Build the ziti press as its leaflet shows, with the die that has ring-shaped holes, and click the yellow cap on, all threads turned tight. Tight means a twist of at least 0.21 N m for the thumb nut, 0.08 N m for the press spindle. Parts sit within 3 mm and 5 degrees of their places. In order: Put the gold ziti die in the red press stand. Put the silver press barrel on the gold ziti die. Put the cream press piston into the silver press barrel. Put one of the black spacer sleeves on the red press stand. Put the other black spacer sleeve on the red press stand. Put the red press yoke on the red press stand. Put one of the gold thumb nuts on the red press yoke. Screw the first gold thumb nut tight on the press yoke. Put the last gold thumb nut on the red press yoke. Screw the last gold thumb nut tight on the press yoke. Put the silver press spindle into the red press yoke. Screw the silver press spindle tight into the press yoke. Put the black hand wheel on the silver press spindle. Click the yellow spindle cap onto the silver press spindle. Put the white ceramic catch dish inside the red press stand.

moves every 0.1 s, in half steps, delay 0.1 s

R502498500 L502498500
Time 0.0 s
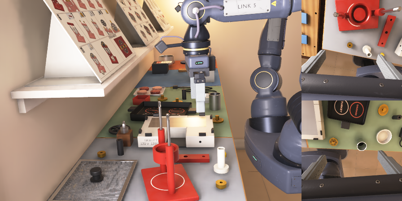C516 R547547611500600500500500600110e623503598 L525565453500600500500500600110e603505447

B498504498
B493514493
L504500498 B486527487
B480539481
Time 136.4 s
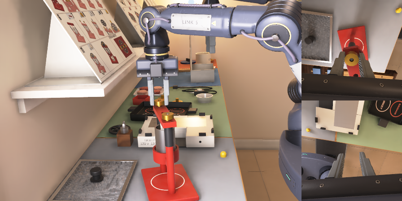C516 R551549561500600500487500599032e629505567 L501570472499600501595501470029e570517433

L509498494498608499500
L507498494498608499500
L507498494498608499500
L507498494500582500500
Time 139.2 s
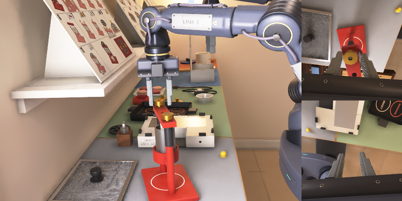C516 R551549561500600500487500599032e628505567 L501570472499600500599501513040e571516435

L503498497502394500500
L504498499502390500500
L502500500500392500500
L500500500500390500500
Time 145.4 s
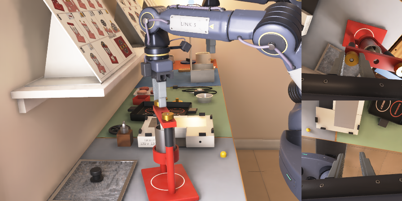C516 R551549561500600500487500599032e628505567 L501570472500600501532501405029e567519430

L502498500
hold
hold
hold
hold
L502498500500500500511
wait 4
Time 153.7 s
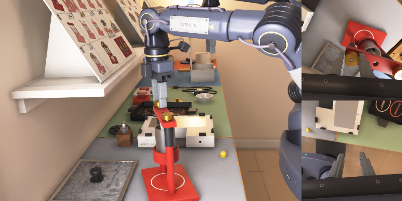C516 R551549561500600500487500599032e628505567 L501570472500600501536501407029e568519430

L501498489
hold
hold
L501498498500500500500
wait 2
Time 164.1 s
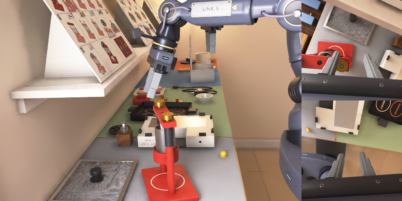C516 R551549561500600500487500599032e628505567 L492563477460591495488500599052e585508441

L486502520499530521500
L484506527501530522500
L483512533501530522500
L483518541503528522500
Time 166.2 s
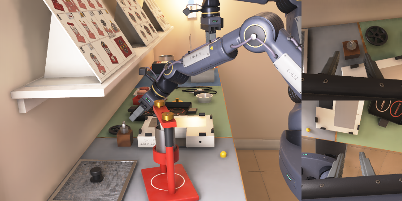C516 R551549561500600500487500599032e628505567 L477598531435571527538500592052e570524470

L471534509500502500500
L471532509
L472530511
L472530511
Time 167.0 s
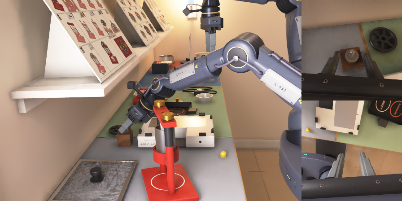C516 R551549561500600500487500599032e628505567 L465611536435571527539500592052e560538475

hold
hold
L502498500500500502469
hold
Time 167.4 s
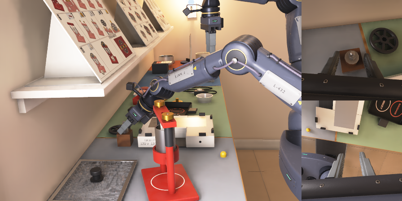C516 R551549561500600500487500599032e628505567 L465611536435571528539500592052e560538475

L501498498500500500500
hold
hold
hold
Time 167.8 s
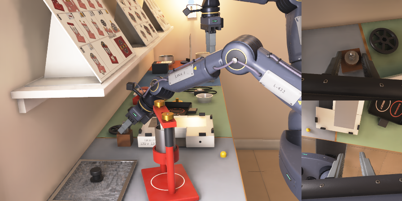C516 R551549561500600500487500599032e628505567 L465611536435571528539500592030e560538475

hold
hold
L502494500
L502476500
L501454498
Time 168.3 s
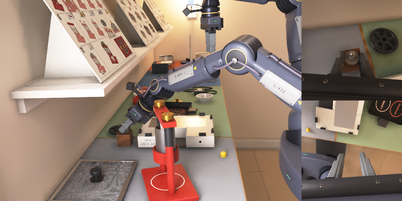C516 R551549561500600500487500599032e628505567 L465610536435571527539500592029e560538474

L501438498
L505436495
L514440482500502500500
L527446467500504500500
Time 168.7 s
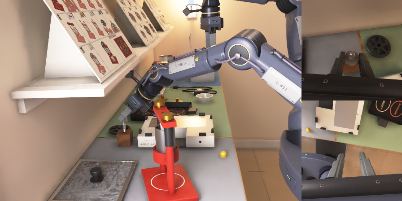C516 R551549561500600500487500599032e628505567 L466597535435571528539500592029e562532470

L540444447500506500500
L550436434500508500500
L552434429500510500500
L553434429500510500500
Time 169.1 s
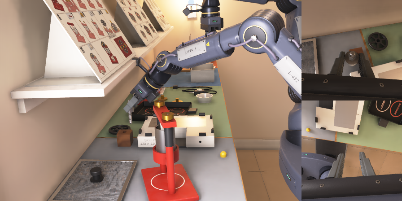C516 R551549561500600500487500599032e628505567 L475585522436570531544500590029e570519456

L554434429500510500500
L554434429500510500500
L554434429500510498500
L552434429500510498500
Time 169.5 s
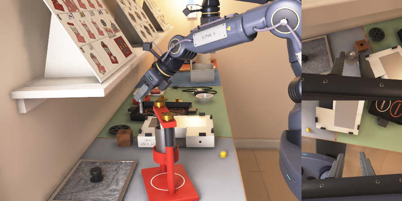C516 R551549561500600500487500599032e628505567 L487571507439570536551500586029e581510438

L548434428500514500500
L541434426500518500500
L532430420500526500500
L524434422500532500500
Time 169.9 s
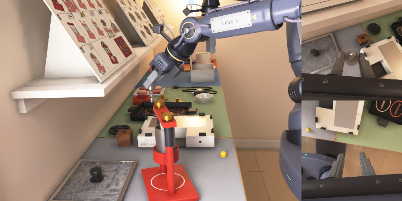C516 R551549561500600500487500599032e628505567 L495557492444571544562500579029e591507421

L516436422500536500500
L512444425500536500500
L515462420500536500500
L520486415500536500500
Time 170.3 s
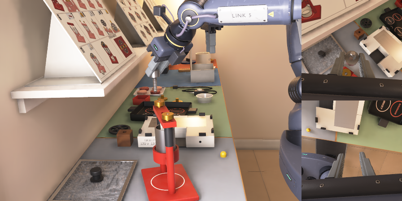C516 R551549561500600500487500599032e628505567 L498547475457571556580501560029e596508412

L522512414502532500500
L521532420502526500500
L518542446500518500500
L510538473
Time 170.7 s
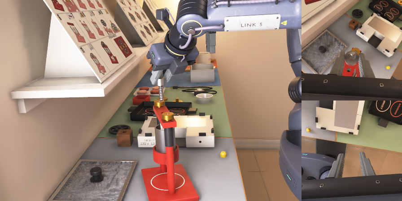C516 R551549561500600500487500599032e628505567 L502552460469570564590500544029e598509408

L504524491
hold
hold
hold
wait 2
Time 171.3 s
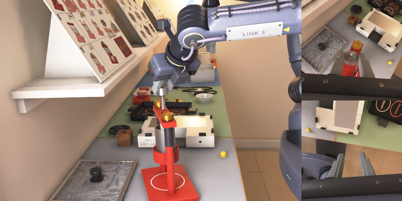C516 R551549561500600500487500599032e628505567 L503555459469571564590500543029e598509407

L502498501
hold
L502498501500502500500
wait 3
L504502501
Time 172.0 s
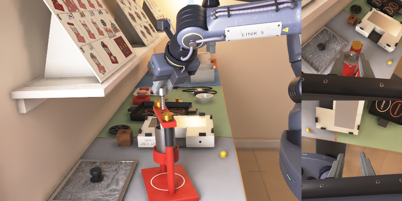C516 R551549561500600500487500599032e628505567 L502555459470571564590500543029e597509407

L504506501
L504508499
L502508500500502500500
L502508500
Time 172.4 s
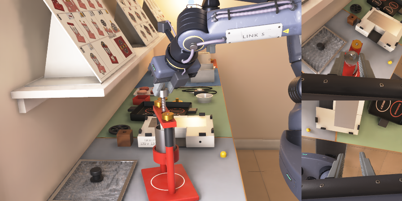C516 R551549561500600500487500599032e628505567 L503557459470571564591500542029e597509407

L502508500
L502508500
L502508500
hold
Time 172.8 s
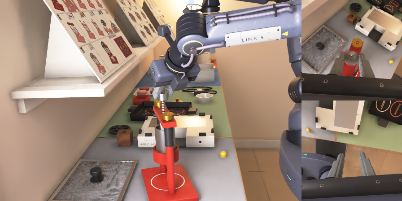C516 R551549561500600500487500599032e628505567 L503559459470571564591500542029e597509407

hold
L502502501500500500510
L502502501500500500508
hold
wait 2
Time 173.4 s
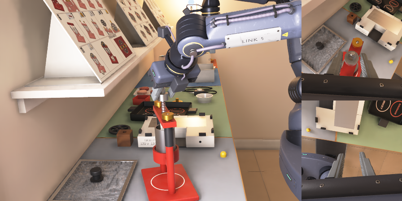C516 R551549561500600500487500599032e628505567 L503560459470571564591500542037e597509407

L502498500493500498500
L504500499486500493500
L502500500477500489500
L501500498470500487500
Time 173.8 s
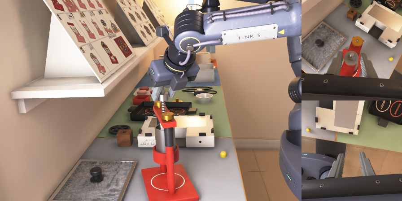C516 R551549561500600500487500599032e628505567 L503560459474578557591500542037e595510408

L501502498468500485500
L503502497468500485500
L503502497468498485500
L502500500468498485500
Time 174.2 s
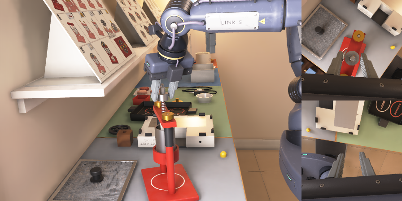C516 R551549561500600500487500599032e628505567 L503561458483592537591500542037e588511413

L502500500468500485500
L503502497468500485500
L503502497468500485500
L503500497469500485500
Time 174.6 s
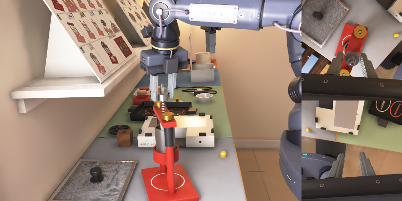C516 R551549561500600500487500599032e628505567 L503561458493599514591500542037e579513421

L504500499474500488500
L504500499482500492500
hold
hold
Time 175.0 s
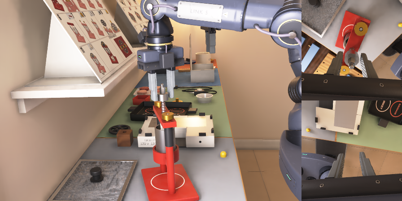C516 R551549561500600500487500599032e628505567 L503561458500600500591500542037e574515426

hold
hold
L502498500500500500488
hold
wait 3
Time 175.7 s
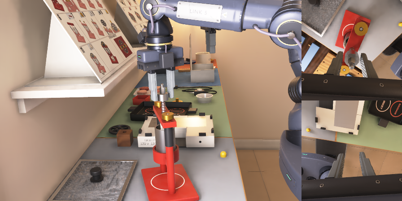C516 R551549561500600500487500599032e628505567 L503561458500600500591500542030e574515426

hold
L502500500500508500500
L502500500500542500500
L502500500500578500500
